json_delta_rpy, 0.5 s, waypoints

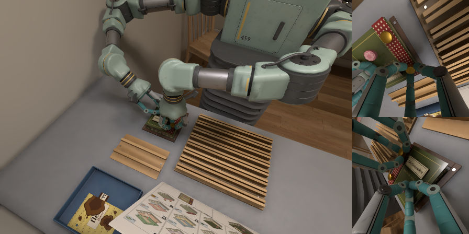R 418 -243 48, -5 74 -67, 5 -66 -75, 0, tips 0 -10 147, 7 1 145, -7 1 145. L 461 -161 55, 0 0 -100, -4 100 0, 16, tips 0 16 146, 14 -8 146, -14 -8 146. Base. Camera 770 4 588, -53 -26 -81, -47 88 2

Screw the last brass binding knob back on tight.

{"right": {"position": {"x": -0.5, "y": -0.1, "z": -2.5}, "rotation": {"roll": -0.2, "pitch": 0.1, "yaw": 0.0}, "thumb": {"thumb_x": 0.0, "thumb_y": 4.6, "thumb_z": -1.6}, "index": {"index_x": -2.8, "index_y": 0.8, "index_z": -0.5}, "middle": {"middle_x": 2.1, "middle_y": 1.9, "middle_z": -1.0}}, "left": {"position": {"x": 0.1, "y": -0.2, "z": 0.7}, "rotation": {"roll": 0.4, "pitch": -0.1, "yaw": -71.0}, "grip": 0.00, "thumb": {"thumb_x": 0.0, "thumb_y": -10.6, "thumb_z": -4.5}, "index": {"index_x": -13.9, "index_y": 9.1, "index_z": -7.9}, "middle": {"middle_x": 14.0, "middle_y": 7.9, "middle_z": -8.0}}, "base": {"forward": 0.1, "left": 0.0, "turn_left": 0.0}}
